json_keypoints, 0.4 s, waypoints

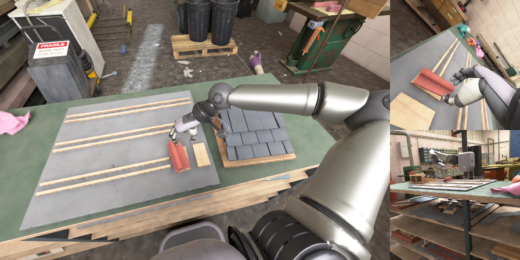R 401 -52 920, -3 7 -100, 17 98 6, 32, tips 12 17 105, 20 61 105, 5 61 105, -8 34 55. Base. Head -14 53. Camera 123 -20 1345, 59 -15 -80, -25 -97 0
{"arm": {"points": [404.6, -60.4, 1040.0, 397.2, -77.6, 918.7, 405.8, -26.7, 922.0], "thumb": [12.3, 17.1, 104.6], "index": [19.6, 61.4, 105.0], "middle": [5.3, 61.3, 104.9], "ring": [-8.4, 33.6, 55.1]}, "base": [0.0, 0.0, 0.000], "head": [-0.248, 0.919]}

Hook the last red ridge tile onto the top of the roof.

{"arm": {"points": [391.7, -17.0, 1021.8, 393.6, -38.0, 900.9, 388.1, 13.2, 902.9], "thumb": [12.5, 16.4, 104.6], "index": [19.6, 61.2, 104.9], "middle": [5.4, 61.7, 105.0], "ring": [-8.4, 33.6, 55.2]}}
